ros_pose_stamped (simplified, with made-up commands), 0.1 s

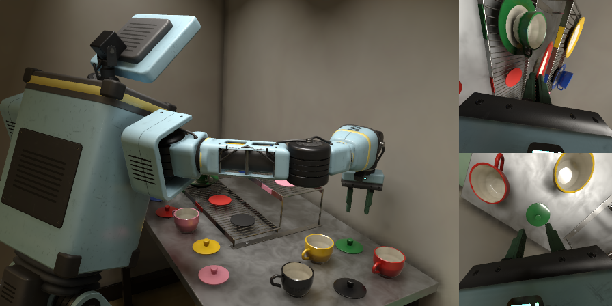R 456 -632 142, -1 -1 -100, -34 94 0, 40. L 443 -20 168, 68 -47 -56, 46 -32 83, 4. Base. Camera -662 -858 666, 81 49 -32, 53 -85 3
right_pose: {position: {x: 0.4560, y: -0.6319, z: 0.1421}, orientation: {x: 0.172, y: -0.985, z: 0.002, w: 0.006}}
right_gripper: {position: 0.0403}
left_pose: {position: {x: 0.4432, y: -0.0201, z: 0.1679}, orientation: {x: 0.783, y: 0.410, z: 0.218, w: 0.415}}
left_gripper: {position: 0.0035}
base: {forward: 0.0000, left: 0.0000, turn_left: 0.000}

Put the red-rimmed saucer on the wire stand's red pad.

right_pose: {position: {x: 0.4560, y: -0.6321, z: 0.1425}, orientation: {x: 0.171, y: -0.985, z: 0.002, w: 0.005}}
left_pose: {position: {x: 0.4182, y: -0.0576, z: 0.1433}, orientation: {x: 0.797, y: 0.366, z: 0.202, w: 0.435}}
left_gripper: {position: 0.0000}
base: {forward: 0.0000, left: 0.0003, turn_left: 0.000}
